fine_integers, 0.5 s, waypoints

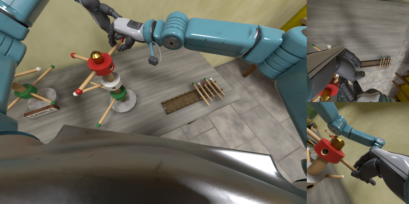R 466 195 312, 14 63 -77, 17 75 64, 8, tips 17 36 125, 22 59 125, 5 59 126. L 528 175 337, -23 -94 -26, -9 -24 97, 20, tips 15 -29 124, 21 -64 126, 5 -65 125. Base. Head 8 65. Camera 132 8 572, 42 6 -91, 14 -99 0
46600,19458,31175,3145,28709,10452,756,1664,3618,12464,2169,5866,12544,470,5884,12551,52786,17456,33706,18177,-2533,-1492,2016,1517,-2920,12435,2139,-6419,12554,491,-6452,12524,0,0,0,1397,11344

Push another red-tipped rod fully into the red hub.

46572,19447,31184,3169,28682,10427,856,1678,3483,12469,2158,5967,12543,471,5973,12548,52095,17583,33633,18179,-2486,-1620,1974,1529,-2927,12435,2124,-6395,12529,313,-6413,12514,-24,-2,0,1389,11342
